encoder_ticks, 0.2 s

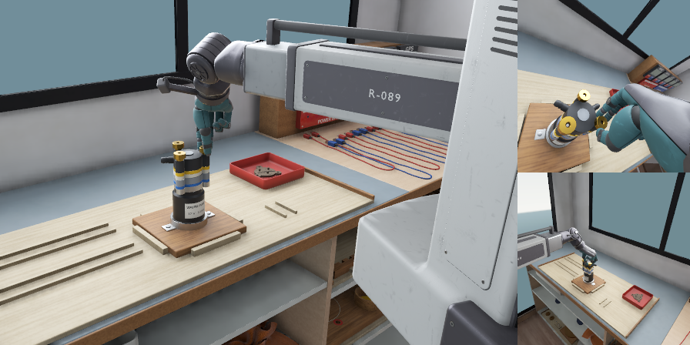R joints -33 89 69 -29 -66 55, 618 290 199, -1 0 -100, 97 -25 -1, 15, tips 9 33 121, 24 62 122, 6 64 122, -8 29 64, -17 31 57. Torso joints 710. Base. Camera -399 533 572, 87 -31 -38, -32 -95 3
1669,3060,69,1718,1302,2669,15,9,33,121,24,62,122,6,64,122,-8,29,64,-17,31,57,710,0,0,2048

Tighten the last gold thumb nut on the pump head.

1632,3063,121,1629,1087,3000,0,21,53,114,22,55,120,5,55,118,-8,29,63,-17,31,58,710,0,0,2048
